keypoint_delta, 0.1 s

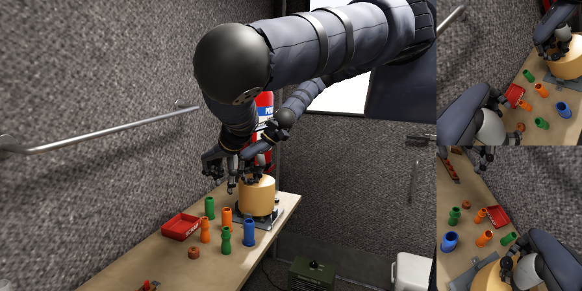R 102 390 957, 1 100 -1, -100 1 2, 10, tips 14 30 124, 15 65 125, 7 43 67, -10 40 59, -21 40 54. L 9 328 770, 0 100 0, 52 0 -86, 29, tips 15 -17 124, 15 -77 125, 6 -44 74, -10 -40 66, -21 -39 60. Base. Camera 1305, 0 27 96, 100 2 0

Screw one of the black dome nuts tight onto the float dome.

R500499500484501492509500510t503515495i502485496m500500498r500501499l500500499 L499500499503499497498499505t500500500i500500500m500500500r500500500l500500500 B500500500
